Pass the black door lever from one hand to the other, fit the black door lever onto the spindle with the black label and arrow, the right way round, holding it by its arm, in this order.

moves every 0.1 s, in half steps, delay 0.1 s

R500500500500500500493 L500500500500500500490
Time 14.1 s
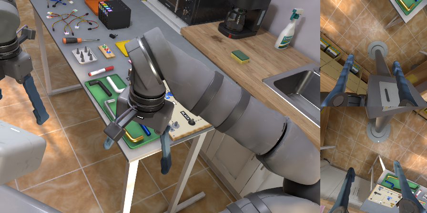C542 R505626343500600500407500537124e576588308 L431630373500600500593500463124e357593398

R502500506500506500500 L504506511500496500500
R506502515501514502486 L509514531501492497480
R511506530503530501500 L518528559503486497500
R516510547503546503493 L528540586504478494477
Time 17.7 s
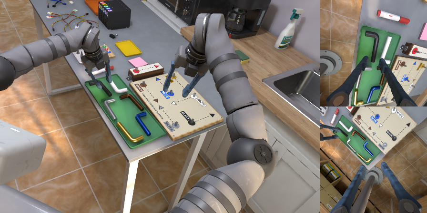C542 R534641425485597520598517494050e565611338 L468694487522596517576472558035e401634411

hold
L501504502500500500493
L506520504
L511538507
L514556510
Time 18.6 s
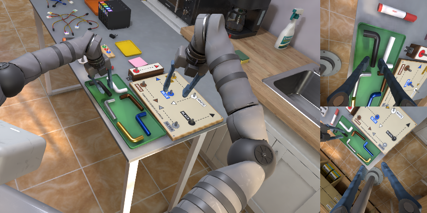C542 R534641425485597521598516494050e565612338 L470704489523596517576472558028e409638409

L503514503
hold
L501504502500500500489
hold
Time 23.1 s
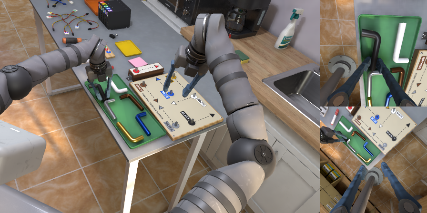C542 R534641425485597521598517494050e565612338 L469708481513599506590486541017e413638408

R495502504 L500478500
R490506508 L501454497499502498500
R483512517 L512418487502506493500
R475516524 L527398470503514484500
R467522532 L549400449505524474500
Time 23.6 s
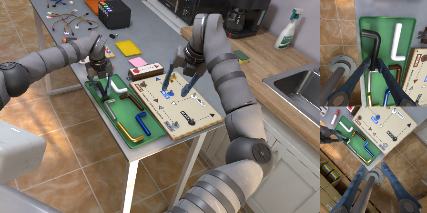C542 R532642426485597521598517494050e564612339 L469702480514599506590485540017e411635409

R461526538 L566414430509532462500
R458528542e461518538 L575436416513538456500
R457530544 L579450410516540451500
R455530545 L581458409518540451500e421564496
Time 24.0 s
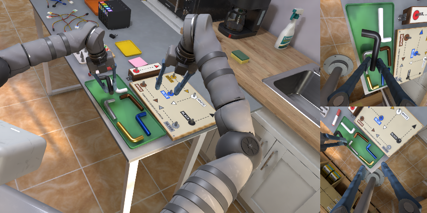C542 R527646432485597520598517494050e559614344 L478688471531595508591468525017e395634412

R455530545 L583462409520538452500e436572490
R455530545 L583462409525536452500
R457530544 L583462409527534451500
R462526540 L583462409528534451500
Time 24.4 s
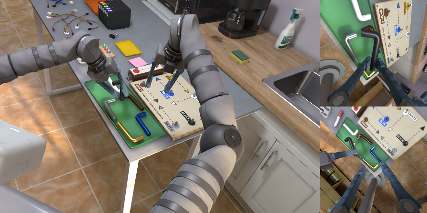C542 R519651439485597520598517494050e552616351 L492682456556582509583444500017e383644411

R466522534 L580464412529532453500
R474518527 L568468425528526460500
R479512519 L552474440522518468500
R487508511 L533484462514510480500
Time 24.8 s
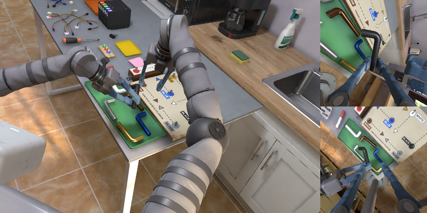C542 R513655445485597520598517494050e544617355 L505676442576564509564427476017e379655408

L516492481507506489500
hold
L503498497501502497500
R500500500
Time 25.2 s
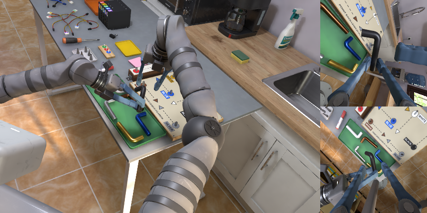C542 R512656447485597520598516494050e543618356 L509674437582556508556423469017e379659406

hold
L500500500
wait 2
R495520504499502498491
R490542508499502496486
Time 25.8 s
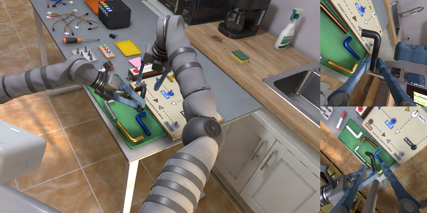C542 R512656447485597521598517494050e543618356 L509674437583556508555423468017e378659406

R487562511
R488568513
R492560512499502498500
R493548509
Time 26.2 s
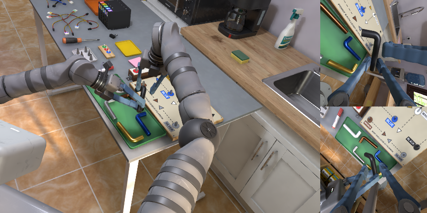C542 R510664448487597520599515493036e541622357 L509674437583556508555423468017e378659406

R494528507
R497516503
hold
R500502500500500500464
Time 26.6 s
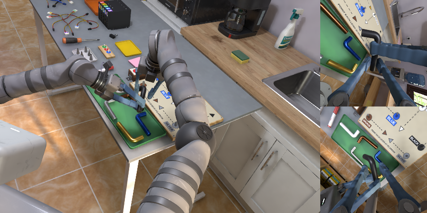C542 R509670449487597520599514492036e540625358 L509674437583556508555423468017e378659406

hold
hold
hold
hold
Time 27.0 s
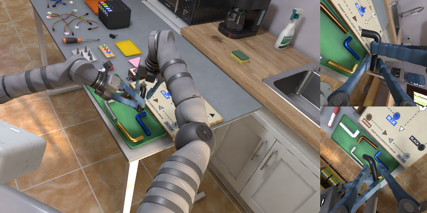C542 R509670449487597520599514492019e540625358 L509674437583556508555423468017e378659406

hold
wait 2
L500500500500500500525
hold
hold
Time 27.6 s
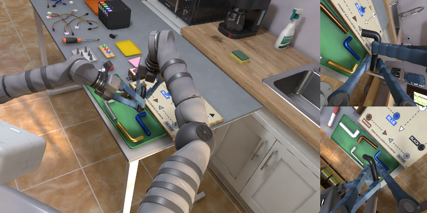C542 R509670449488597520599514492018e540625358 L509674437582556508555423468018e379659406

hold
hold
hold
L491494499
L476484498
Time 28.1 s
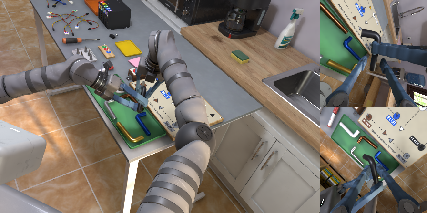C542 R509670449487597520599514492018e540625358 L509674437582556508555423468043e379659406

R504500500502494499500 L452468497
R511500502506486498500 L426454498
R527504505509474495500 L406444499
R543508507512460493500 L393442504e411476486
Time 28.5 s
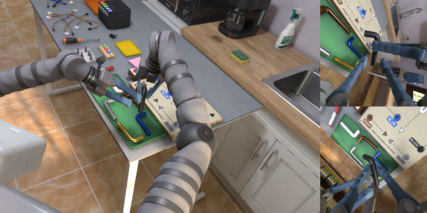C542 R510671450487597521599514497018e541625358 L501668437583556509555423468043e373657406

R561512509517446489500 L388444508
R572514509520434486500 L385448513
R579514511525426482500e549520471 L395454516
R581514510526424479500e546522470 L414464515
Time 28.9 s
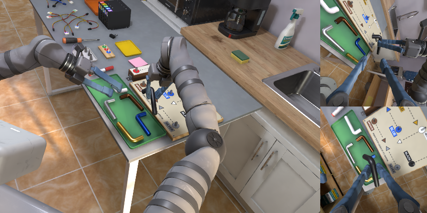C542 R520672451486596526596506528018e546627355 L483659438583556509555423468043e358653403

R583516511526424477500 L440476510
R585516511526424477500
R583516511527424475500
R584514513528424472500
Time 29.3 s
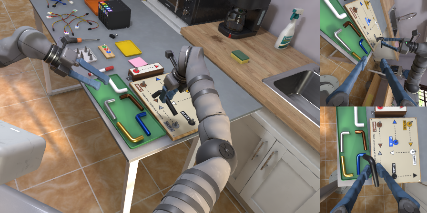C542 R533675453485593534574489566018e554630350 L473655440583556508555423468043e349650401

R584514513528424472500 L498500501
R583514511527426470500
R583516511528426468500
R585516511530428465500
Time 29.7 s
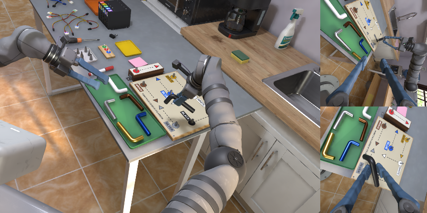C542 R545677455483590540543470585018e559632346 L473655440582556508555423468043e349650400

R583518511530428465500
R585522511529430463500
R581526510527432464500
R576532510527438464500
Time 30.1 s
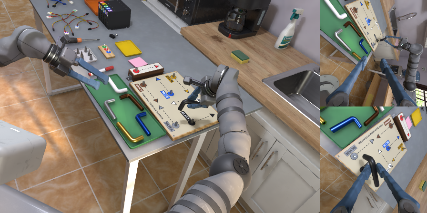C542 R561681457481585548493450586018e562634343 L473655440582556508555423468043e349650400

R564532510523448470500
R550528507519460476500
R532518505513474482500
R518510502
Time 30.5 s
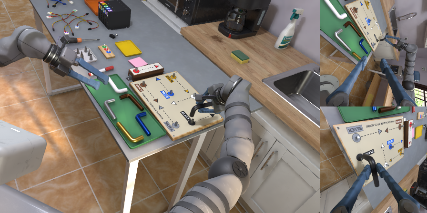C542 R571686459480582554462443573018e562637343 L473655440582556508555423468043e349650400

R509504501
hold
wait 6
R500504500502500499500
R497508499
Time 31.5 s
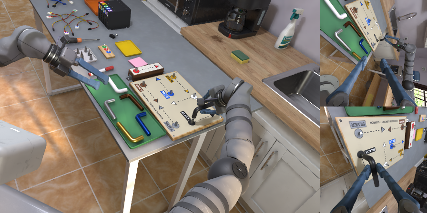C542 R572687459481582554457443570018e562638343 L473655440582556508555423468043e349650401

R499514498
R500514500503500501500
R500514500
R500512500
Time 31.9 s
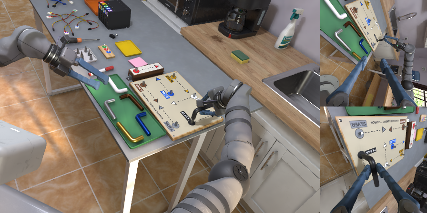C542 R572689459481581555457443570018e563639342 L473655440582556508555423468043e349650401

R500512500
R500510500
R500508500
hold
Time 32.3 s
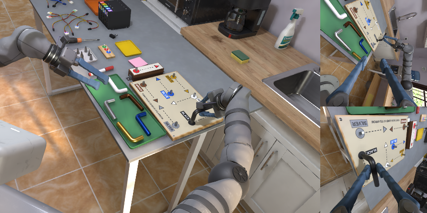C542 R572690459481581556457442569018e563640342 L473655440582556508555423468043e349650401

hold
hold
R497504499501500497500
R497508499
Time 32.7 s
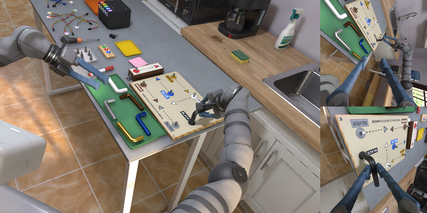C542 R572691459481581556457442569018e563641342 L473655440582556508555423468043e349650401

R497512499
R496514500
R495518498
R495520498
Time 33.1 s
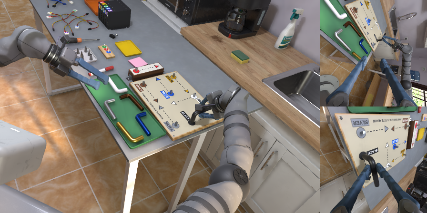C542 R572692459482581556457442569018e564641341 L473655440582556508555423468043e349650401

R495520498
R496520500
R496518500
R496518501
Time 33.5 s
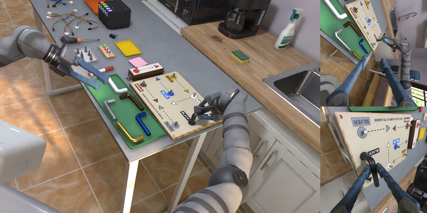C542 R572694459482580557457442569018e564643340 L473655440582556508555423468043e349650401

R497516499
hold
hold
hold
R499504498
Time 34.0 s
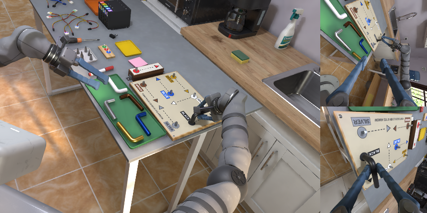C542 R572695459482580557457442569017e563643341 L473655440582556508555423468043e349650400

R500500500500500500515
hold
hold
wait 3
R500498500
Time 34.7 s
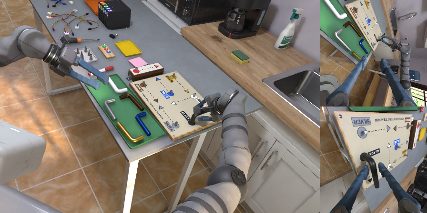C542 R572696459482580557457442569032e563643341 L473655440582556508555423468043e349650401

R500498500503498503500
R500498500507498508500
R500498500514496514500
R500494500520496518500
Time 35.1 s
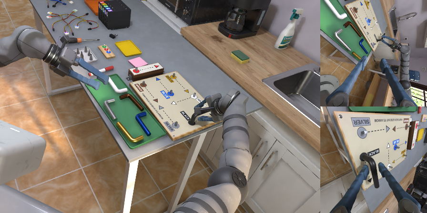C542 R572695459479579558458439567032e564644341 L473655440582556508555423468043e349650401

R501494497525496521500
R503492497526496522500
R503496497522496519500
R502496499518496514500
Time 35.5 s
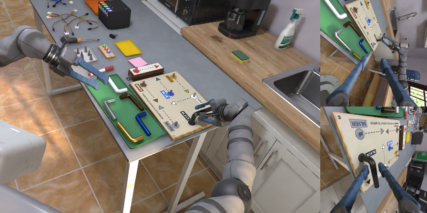C542 R572694459469568567464427558032e567649336 L473655440583556508555423468043e349650400

R500498500512498508500
R500498500
hold
R500500500501500502469
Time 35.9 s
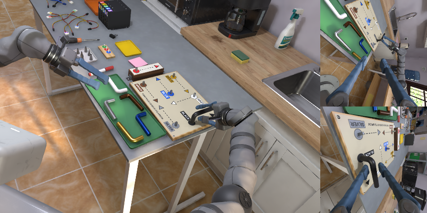C542 R572694459465562571467422552032e568653333 L473655440582556508555423468043e349650400

hold
hold
hold
hold
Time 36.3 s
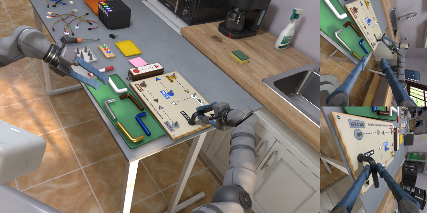C542 R572694459465561571467421552019e568653333 L473655440582556508555423468043e349650401

hold
R500500500
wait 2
R499504498499502498500
R501508497499502496500
R500512496
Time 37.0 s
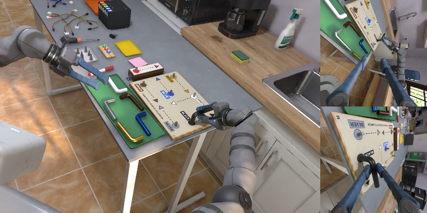C542 R572694459466561571468421552017e568653333 L473655440582556508555423468043e349650401

R500516496
R500520496
R500520496
R500518496
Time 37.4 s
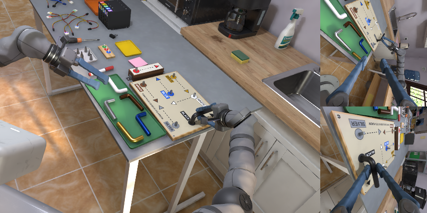C542 R572695459466562571467421553017e568654332 L473655440582556508555423468043e349650400

R500520496497500497500
hold
hold
hold
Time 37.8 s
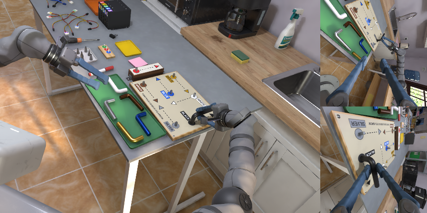C542 R572695459467562571468421553017e568654333 L473655440582556508555423468043e349650401

R500512496
R501506497499500498509
hold
R500504500
R500500500500500500500
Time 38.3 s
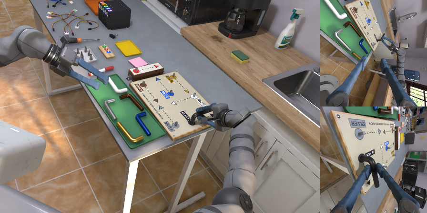C542 R572695459467562571467422553017e568654332 L473655440582556508555423468043e349650401

R501498502
R501496502
hold
hold
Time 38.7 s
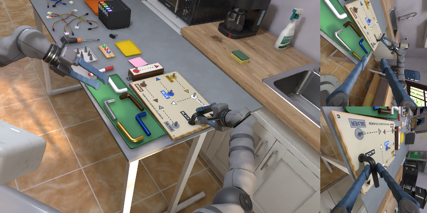C542 R572695459467562571467422553018e568654333 L473655440582556508555423468043e349650401

hold
R500496500
hold
hold
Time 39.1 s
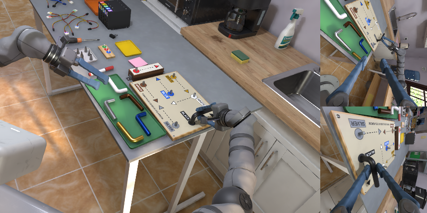C542 R572695459467562571467422553018e568653333 L473655440582556508555423468043e349650400

hold
hold
hold
R500494500
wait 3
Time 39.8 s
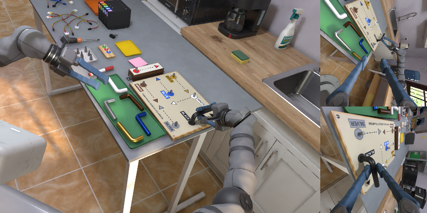C542 R572695459467562571467422553018e568653332 L473655440582556508555423468043e349650400

hold
R502502499
R501506497
R501508497
R500512496497500499500
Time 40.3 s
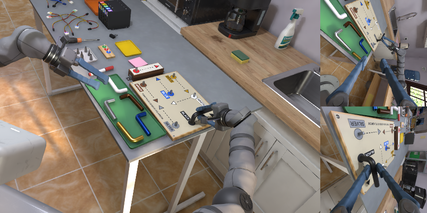C542 R572695459467562572468421553018e568653332 L473655440582556508555423468043e349650400

hold
hold
hold
hold
R499504498
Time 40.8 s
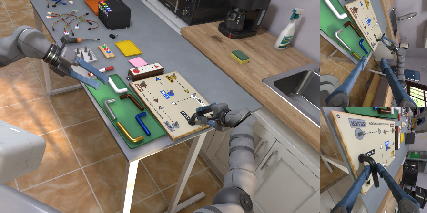C542 R572695459467562571467422553018e568654332 L473655440582556508555423468043e349650400

R499502498500500500522
hold
hold
hold
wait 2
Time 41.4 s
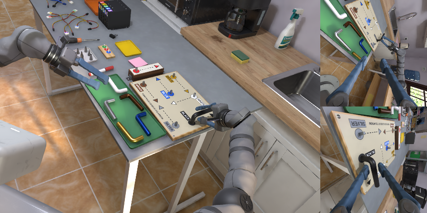C542 R572695458467562571468422553040e568654332 L473655440582556508555423468043e349650401

R502498499
R505490490
R511476479
R517452461e534494459
R522430451
